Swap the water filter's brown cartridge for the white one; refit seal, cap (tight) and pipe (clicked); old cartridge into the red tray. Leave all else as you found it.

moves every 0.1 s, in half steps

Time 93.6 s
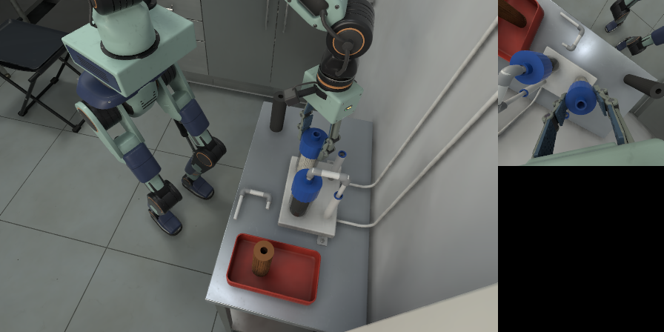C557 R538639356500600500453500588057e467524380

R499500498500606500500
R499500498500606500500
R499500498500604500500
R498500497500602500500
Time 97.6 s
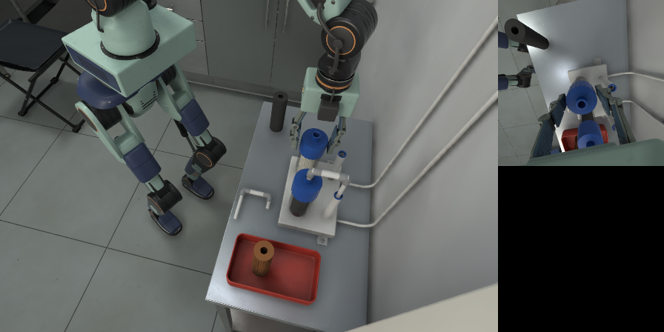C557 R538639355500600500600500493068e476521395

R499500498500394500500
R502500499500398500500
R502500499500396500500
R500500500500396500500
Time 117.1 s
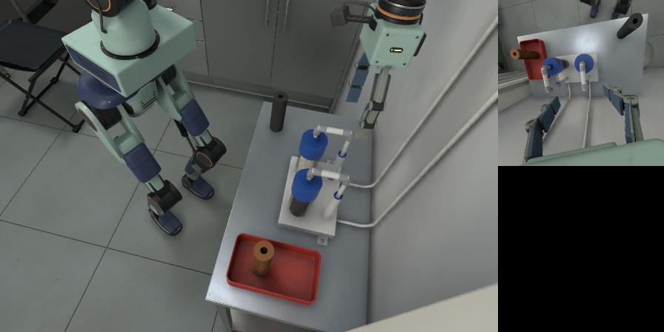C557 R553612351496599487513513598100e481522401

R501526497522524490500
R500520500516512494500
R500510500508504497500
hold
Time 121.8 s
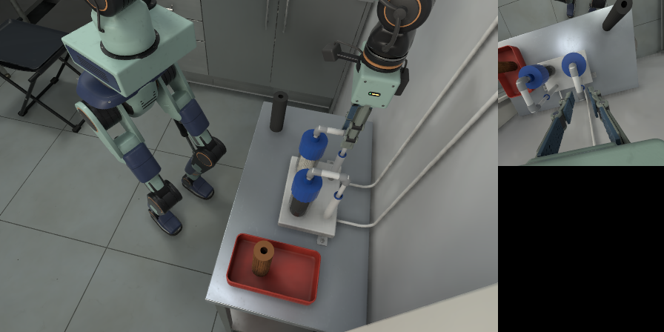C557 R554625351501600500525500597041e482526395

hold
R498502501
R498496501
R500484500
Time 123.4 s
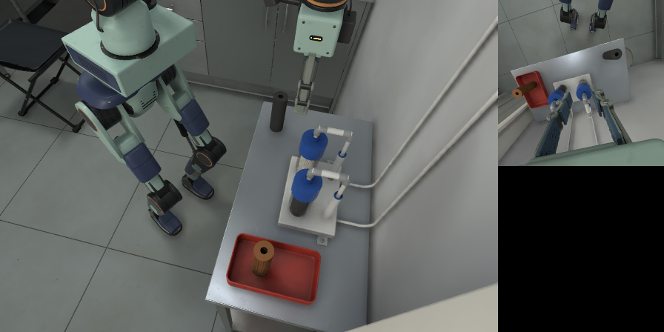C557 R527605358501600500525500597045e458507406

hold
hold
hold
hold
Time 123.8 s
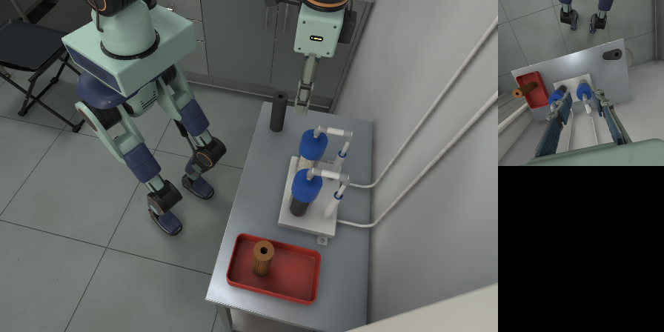C557 R527605358500600500525500597045e458508406

hold
hold
hold
hold
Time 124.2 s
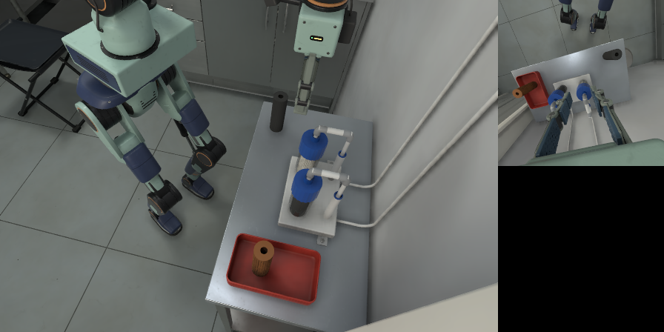C557 R527605358500600500525500597045e458508406

hold
hold
hold
hold
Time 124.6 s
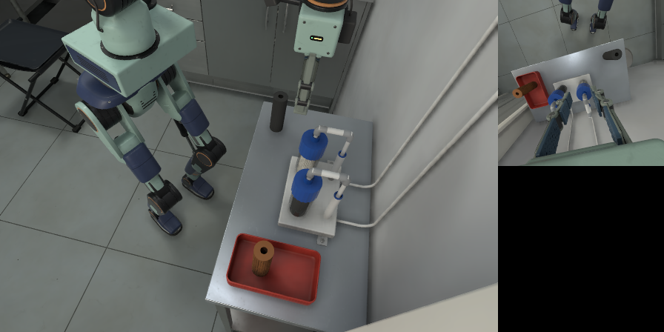C557 R527605358500600500525500597045e458508406

done
